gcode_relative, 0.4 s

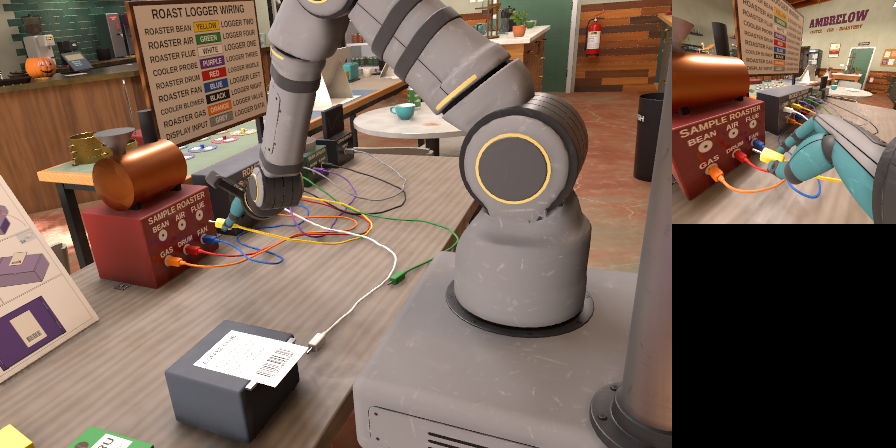R 568 -169 118, 71 6 -70, 24 -96 16, 3, tips 13 27 104, 14 48 105, 6 37 53. Base. Camera 0 523 448, 43 -82 -37, -90 -43 -8

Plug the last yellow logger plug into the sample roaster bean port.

G91 G1 X32.1 Y24.6 Z0.7 A4.9 B7.8 C-10.3 S0.0
